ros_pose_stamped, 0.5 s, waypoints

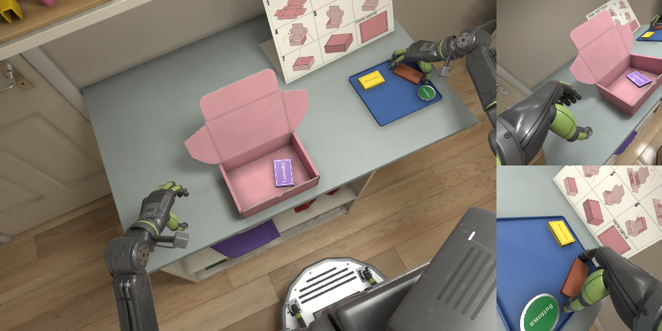R 605 -460 867, 1 -1 -100, 87 49 1, 96, tips 15 -10 124, 24 104 125, 6 106 125, -10 40 66, -22 39 59. L 435 332 1028, 4 -28 -96, -93 33 -14, 62, tips 15 -8 124, 21 -85 126, 4 -86 125, -12 -85 121, -27 -88 109. Base. Camera 125 211 1867, 38 -7 -92, -40 -91 -9
right_pose: {position: {x: 0.6055, y: -0.4596, z: 0.8673}, orientation: {x: 0.505, y: 0.863, z: 0.000, w: 0.005}}
right_gripper: {position: 0.0960}
right_thumb: {thumb_x: 0.0152, thumb_y: -0.0095, thumb_z: 0.1236}
right_index: {index_x: 0.0240, index_y: 0.1042, index_z: 0.1248}
right_middle: {middle_x: 0.0065, middle_y: 0.1057, middle_z: 0.1248}
right_ring: {ring_x: -0.0101, ring_y: 0.0401, ring_z: 0.0662}
right_little: {little_x: -0.0217, little_y: 0.0388, little_z: 0.0595}
left_pose: {position: {x: 0.4345, y: 0.3321, z: 1.0276}, orientation: {x: 0.564, y: -0.813, z: 0.130, w: 0.064}}
left_gripper: {position: 0.0622}
left_thumb: {thumb_x: 0.0146, thumb_y: -0.0083, thumb_z: 0.1244}
left_index: {index_x: 0.0210, index_y: -0.0851, index_z: 0.1256}
left_middle: {middle_x: 0.0037, middle_y: -0.0858, middle_z: 0.1254}
left_ring: {ring_x: -0.0122, ring_y: -0.0854, ring_z: 0.1213}
left_little: {little_x: -0.0272, little_y: -0.0880, little_z: 0.1091}
base: {forward: 0.0000, left: 0.0000, turn_left: 0.000}

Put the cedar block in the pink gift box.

right_pose: {position: {x: 0.6048, y: -0.4596, z: 0.8646}, orientation: {x: 0.505, y: 0.863, z: -0.004, w: 0.001}}
right_gripper: {position: 0.0789}
right_thumb: {thumb_x: 0.0152, thumb_y: 0.0014, thumb_z: 0.1242}
right_index: {index_x: 0.0240, index_y: 0.0956, index_z: 0.1252}
right_middle: {middle_x: 0.0065, middle_y: 0.0971, middle_z: 0.1253}
right_ring: {ring_x: -0.0101, ring_y: 0.0400, ring_z: 0.0662}
right_little: {little_x: -0.0214, little_y: 0.0388, little_z: 0.0595}
left_pose: {position: {x: 0.4350, y: 0.3320, z: 1.0275}, orientation: {x: 0.565, y: -0.813, z: 0.130, w: 0.064}}
left_gripper: {position: 0.0623}
left_thumb: {thumb_x: 0.0147, thumb_y: -0.0081, thumb_z: 0.1244}
left_index: {index_x: 0.0210, index_y: -0.0853, index_z: 0.1256}
left_middle: {middle_x: 0.0037, middle_y: -0.0858, middle_z: 0.1253}
left_ring: {ring_x: -0.0121, ring_y: -0.0856, ring_z: 0.1213}
left_little: {little_x: -0.0272, little_y: -0.0879, little_z: 0.1091}
base: {forward: 0.0001, left: 0.0000, turn_left: 0.000}
